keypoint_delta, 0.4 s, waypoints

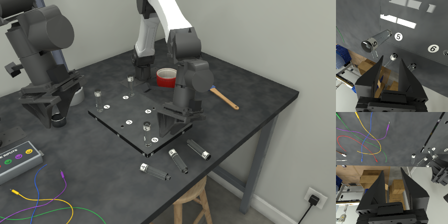R -238 386 493, 30 94 -16, 46 0 89, 44. L 9 533 623, -10 91 -39, 67 35 65, 44. Camera 597, 1 60 80, 100 -2 0

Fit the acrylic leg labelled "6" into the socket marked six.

R500500500500500500500500500 L486505490571469457547494479
